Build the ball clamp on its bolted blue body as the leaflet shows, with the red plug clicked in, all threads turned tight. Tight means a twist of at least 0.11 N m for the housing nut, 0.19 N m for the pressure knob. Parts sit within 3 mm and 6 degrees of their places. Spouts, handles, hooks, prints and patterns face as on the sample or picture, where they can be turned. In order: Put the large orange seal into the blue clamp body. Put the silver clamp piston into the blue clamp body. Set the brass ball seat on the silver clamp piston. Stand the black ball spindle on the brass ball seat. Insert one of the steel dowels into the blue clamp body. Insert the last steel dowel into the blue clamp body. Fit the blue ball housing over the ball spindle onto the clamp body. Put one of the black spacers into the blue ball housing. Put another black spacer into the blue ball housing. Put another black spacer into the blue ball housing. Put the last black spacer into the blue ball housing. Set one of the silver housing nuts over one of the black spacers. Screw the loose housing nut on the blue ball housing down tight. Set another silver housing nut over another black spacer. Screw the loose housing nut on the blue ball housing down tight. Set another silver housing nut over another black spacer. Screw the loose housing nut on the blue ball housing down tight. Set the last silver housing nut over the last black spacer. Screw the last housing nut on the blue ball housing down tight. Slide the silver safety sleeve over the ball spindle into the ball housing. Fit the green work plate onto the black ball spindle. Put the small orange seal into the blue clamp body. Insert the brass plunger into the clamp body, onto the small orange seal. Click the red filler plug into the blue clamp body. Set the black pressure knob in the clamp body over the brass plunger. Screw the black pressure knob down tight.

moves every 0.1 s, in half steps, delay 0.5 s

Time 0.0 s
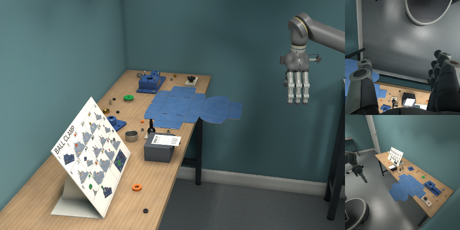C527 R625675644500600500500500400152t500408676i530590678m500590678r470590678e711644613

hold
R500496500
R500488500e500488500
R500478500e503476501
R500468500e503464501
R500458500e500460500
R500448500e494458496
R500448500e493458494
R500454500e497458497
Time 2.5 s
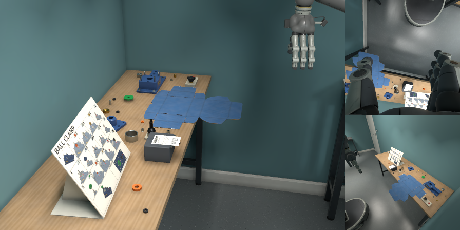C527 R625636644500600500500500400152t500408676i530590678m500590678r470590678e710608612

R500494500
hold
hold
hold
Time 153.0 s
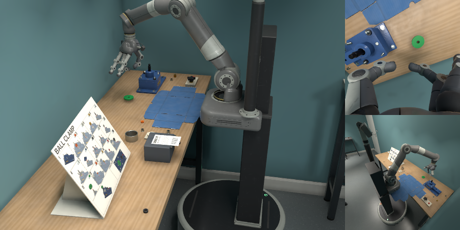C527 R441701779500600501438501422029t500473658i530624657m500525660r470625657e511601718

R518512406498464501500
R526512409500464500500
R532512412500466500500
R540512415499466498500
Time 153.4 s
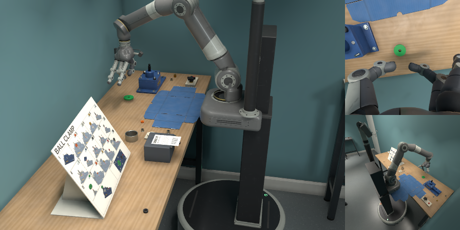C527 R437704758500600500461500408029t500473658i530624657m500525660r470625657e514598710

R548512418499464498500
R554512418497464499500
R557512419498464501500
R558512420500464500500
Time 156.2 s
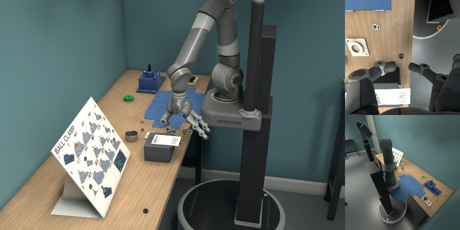C527 R506724644500600501596500473029t500473658i530624657m500525660r470625657e555585693

R496536502
R496544500
R497540499
R500534500
R500526500e484506479
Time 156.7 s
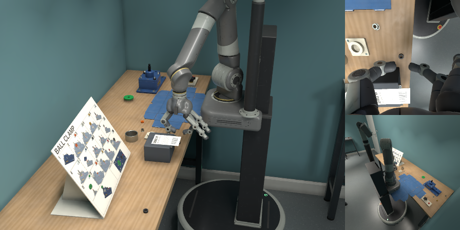C527 R506724644500600500596500473029t500473658i530624657m500525660r470625657e555584693

R500514500
R500504500
hold
hold
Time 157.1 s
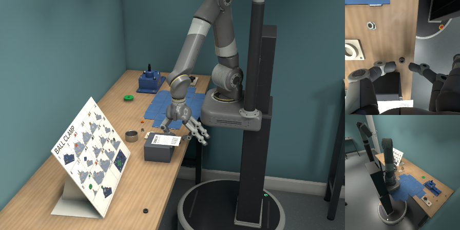C527 R505733644500600500596500473029t500473658i530624657m500525660r470625657e547586689

hold
R500502500t500507500m500495500
hold
Rm500495500
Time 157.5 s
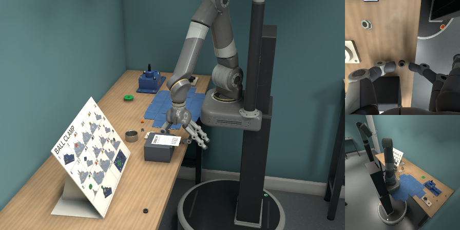C527 R505737644500600500596500473029t500473658i530624657m500525660r470625657e545587686

Rm500495500
Rt500503500m500495500
Rm500495500
Rt500503500m500495500
Rt500504500m500495500
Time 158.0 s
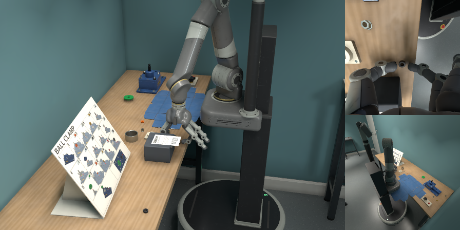C527 R505737644500600500596500473022t500476658i530624657m500522660r470625657e545587685

Rt500501500m500498500
Rt500501498i500498502m500497498r500498502
Rt500502498i500494505m500496497r500494505
Rt500503498i500493506m500495498r500493506
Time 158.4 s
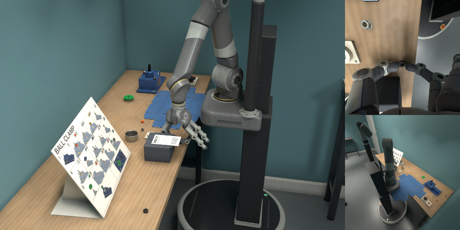C527 R505737644500600500596500473013t500480658i530624657m500516660r470625657e545587685

R501498502i500492506r500493506
R499480503i500492506r500492506
R494462507500502500500i500492506m500496498
R474456525500506500500i500493505r500497502
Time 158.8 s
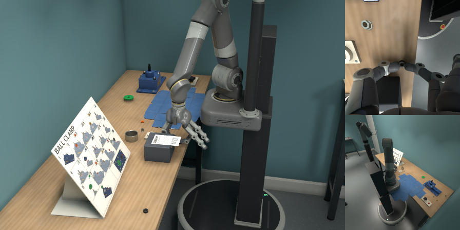C527 R505737644500600500596500473010t500481659i530624657m500514661r470625657e545587686

R450460545500510500500i500492505r500496502
R434472561500514500500r500496503
R428482568502516499500
R425488572502516499500r500495503
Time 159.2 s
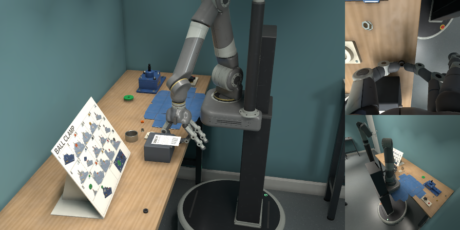C527 R505735644500600500596500473009t500481658i530616664m500514661r470617664e546586687

R426490574500516500500r500498501
R432488578501516502500
R437486582501516502500r500499500
R444488588503518501500
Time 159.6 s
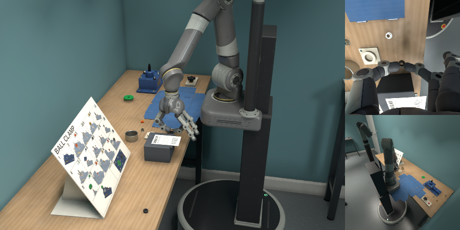C527 R496727653500600499594500466009t500481658i530607670m500513660r470611668e550585693

R450488592503518501500
R457486593501518502500
R463486596500518500500
R469488600502518499500
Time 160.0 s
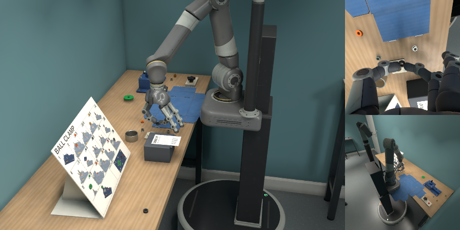C527 R480724670500600499589499455009t500481658i530606671m500513660r470607670e546586695

R474488600503518501500
R480488600501516502500
R483486602501516502500
R486488603502518499500
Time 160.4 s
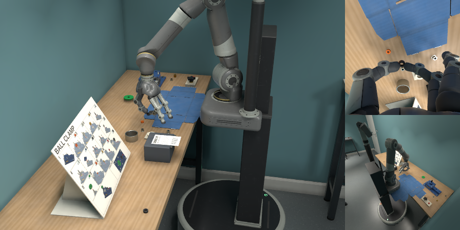C527 R469721689500600499582500443009t500481658i530606671m500513660r470605671e542586698

R488488603502518499500
R488486603501516502500e475508514
R488486603501518502500
R487488601502518499500
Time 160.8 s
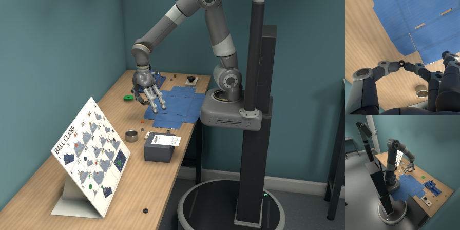C527 R463718712500600499574500433009t500481658i530606671m500513660r470605671e539587702

R489488604502518499500
R489488604502516499500e475514542
R489486604503516501500e481516555
R487488605501518502500e483518559
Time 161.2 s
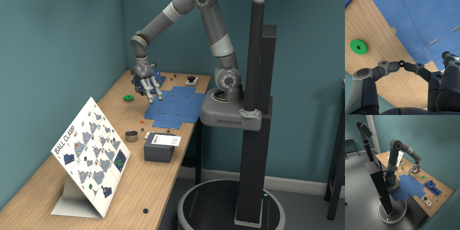C527 R460715735500600499565499424009t500481658i530606671m500513660r470605671e534588705

R488488603501518502500e480520558
R488488603500518500500e480522558
R489486600500516500500e481524559
R489490591501514502500e483526554
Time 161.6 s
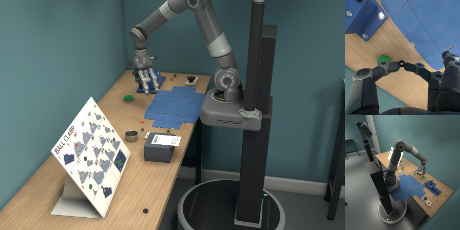C527 R457713757501600500554499416009t500481658i530606671m500513660r470605671e528591712

R491496577503512501500e486524546
R495510546503508501500e494518534
R497522517e500510524
R501516502e503504512
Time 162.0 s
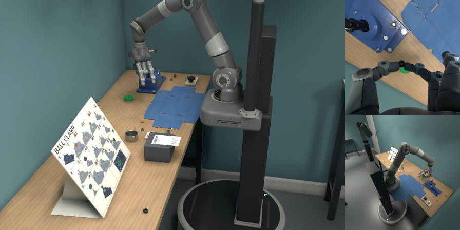C527 R455710780500600499542499409009t500481658i530606671m500513660r470605671e523596725

R499506498e502500504
hold
hold
R502500499
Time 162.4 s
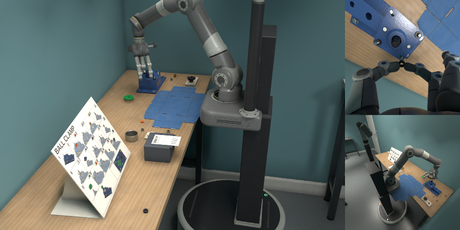C527 R453710796500600499534499406009t500481658i530606671m500513660r470605671e520601736

hold
hold
hold
R502504499
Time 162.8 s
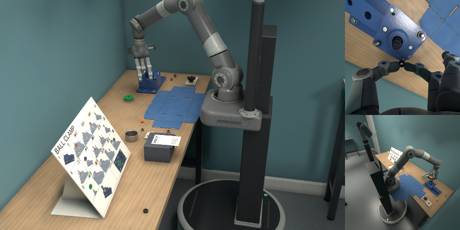C527 R452712797500600500534500406009t500481658i530606671m500513660r470605671e520602737

R506508499
R504510498
R499508498
R497506497
R497506499
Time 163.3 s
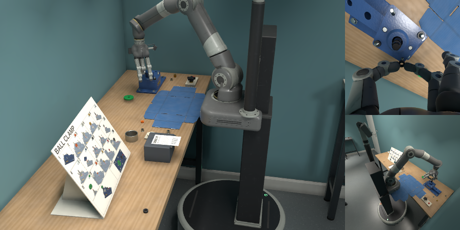C527 R453712797500600500534500406009t500481658i530606671m500513660r470605671e521602737

R498504501
R501504502
hold
hold
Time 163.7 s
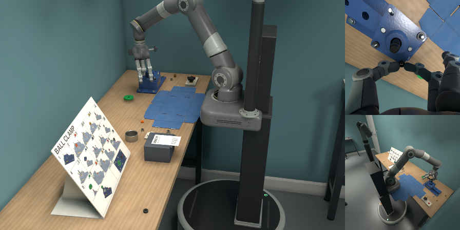C527 R453714796500600500534500406009t500481658i530606671m500513660r470605671e520602738

hold
R502508499
R502516499
R500518500
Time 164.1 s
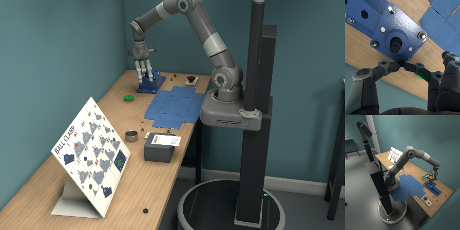C527 R453715796500600500534500406009t500481658i530606671m500513660r470605671e520602738

R500514500
R500508500
R500504500
hold
hold
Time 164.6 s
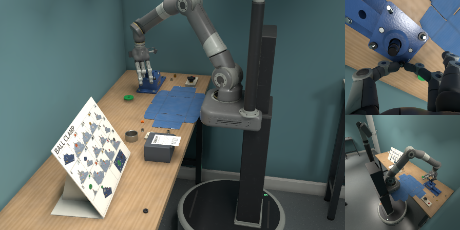C527 R453717796500600500534500406009t500481658i530606671m500513660r470605671e520603738

hold
R500500500t500501499m500498499
Rt500500501m500499500
R500498500t500498500m500502500
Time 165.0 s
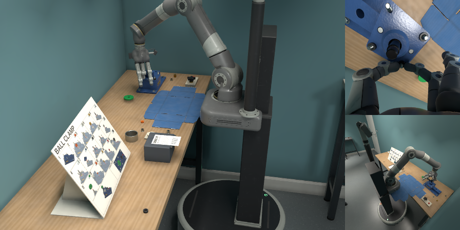C527 R453719796500600500534500406009t500481659i530606671m500513660r470605671e519603739

Rt500497500m500503500
Rt500495500i500502499m500507500r500502499
Rt500497500i500510493r500510493
Ri500513491m500504500r500513491
Rt500500499i500513491r500513491
R500498500i500509493r500509493
R500480500i500507495r500507495
R501462493t500497500m500504500r500505496
R503452468500498500500t500495500i500503497m500505499
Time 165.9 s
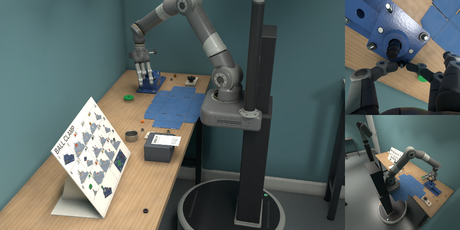C527 R453718796500600500534500406019t500477659i530610668m500519660r470610668e519603739

R505456438500496500500i500501499
R507474415500494500500m500502500r500501499
R509494401498494501500
R509504395498494501500
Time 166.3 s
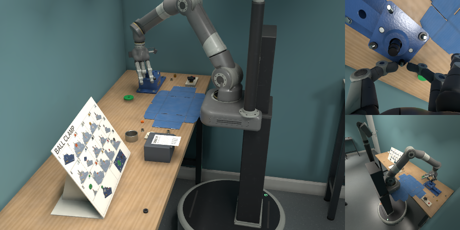C527 R453716796500600500534500406019t500478658i530623659m500520660r470623658e520603738

R509504395498494501500
R509504396498492501500
R509504396498492501500
R509502396498492501500
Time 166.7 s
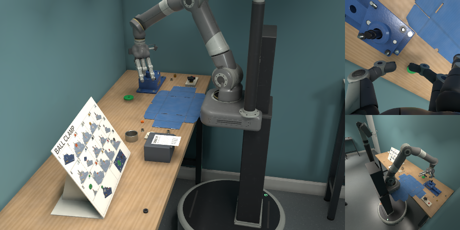C527 R454708782499600500537501407028t500473658i530625657m500525660r470623659e526596730

R509502396498494501500
R509504395498494501500
R509504395498492501500
R509502396498492501500
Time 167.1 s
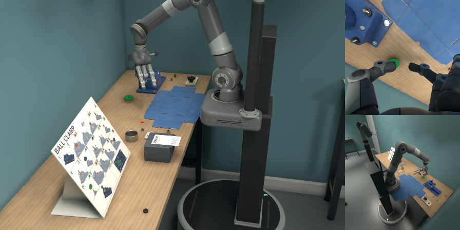C527 R456709759498600500542501409028t500473658i530625657m500525660r470623659e533591721

R509502396497494499500
R509504396497492499500
R509504396498492501500
R509502396496492502500
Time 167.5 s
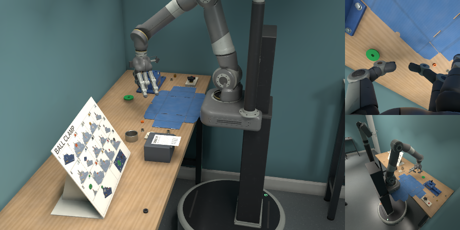C527 R458710735497600499546501411028t500473658i530625657m500525660r470623659e539587713

R509502396496492502500
R509504396498494501500
R509504395498494501500
R509504395498492501500
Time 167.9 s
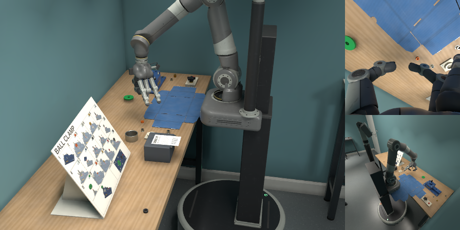C527 R460711712497600499551500414028t500473658i530625657m500525660r470623659e543586707

R509504396496492502500
R509502396496492502500
R509502396498492501500
R508504397498492501500
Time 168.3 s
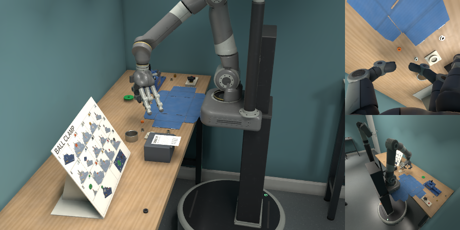C527 R462712689496600498555500417028t500473658i530625657m500525660r470623659e545585703

R508504397496492502500
R509502396496494502500
R509502396498494501500
R509504396498492501500
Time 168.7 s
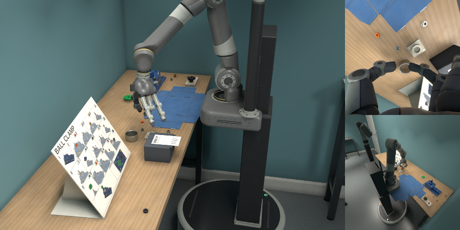C527 R464712666495600496560500420028t500473658i530625657m500525660r470623659e543586700

R509504396496492502500
R509504396497492503500
R509504396499492503500
R509504396498492501500
